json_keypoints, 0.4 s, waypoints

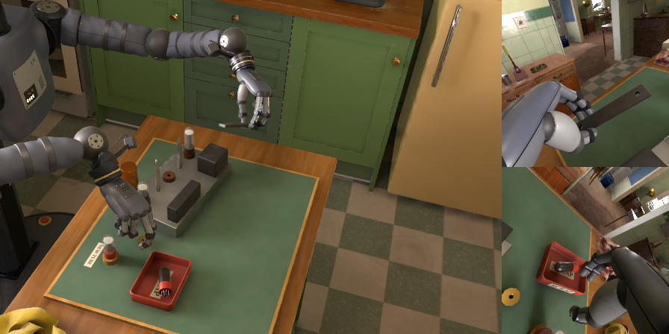R 535 -384 119, 0 -25 -97, 93 -35 9, 48, tips 14 15 125, 24 78 126, 6 78 126, -10 40 66, -21 39 59. L 716 -16 198, -1 -52 -86, -86 45 -26, 15, tips 15 -32 124, 24 -62 126, 6 -63 125, -10 -43 55, -22 -42 51. Camera 881 -1162 1073, -10 74 -66, 98 19 7
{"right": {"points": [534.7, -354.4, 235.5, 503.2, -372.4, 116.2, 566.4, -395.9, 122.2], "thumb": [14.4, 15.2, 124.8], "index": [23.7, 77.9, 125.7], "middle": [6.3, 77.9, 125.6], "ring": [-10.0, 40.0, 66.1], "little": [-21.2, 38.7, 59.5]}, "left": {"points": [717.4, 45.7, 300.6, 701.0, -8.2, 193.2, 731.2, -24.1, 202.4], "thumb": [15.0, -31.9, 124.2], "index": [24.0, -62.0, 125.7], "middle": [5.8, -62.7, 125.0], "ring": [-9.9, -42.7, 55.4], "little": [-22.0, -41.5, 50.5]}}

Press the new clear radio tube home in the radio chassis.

{"right": {"points": [462.6, -365.1, 251.1, 437.9, -345.0, 130.5, 484.8, -394.3, 131.9], "thumb": [14.5, 15.3, 124.8], "index": [23.6, 78.6, 125.7], "middle": [6.3, 78.0, 125.6], "ring": [-10.1, 40.2, 65.7], "little": [-20.8, 38.8, 59.5]}, "left": {"points": [717.2, 45.8, 300.5, 707.3, -11.5, 195.0, 724.7, -20.6, 200.3], "thumb": [17.2, -47.9, 119.2], "index": [22.2, -52.5, 122.7], "middle": [6.1, -55.6, 122.2], "ring": [-10.1, -42.1, 55.9], "little": [-21.7, -41.5, 50.4]}}
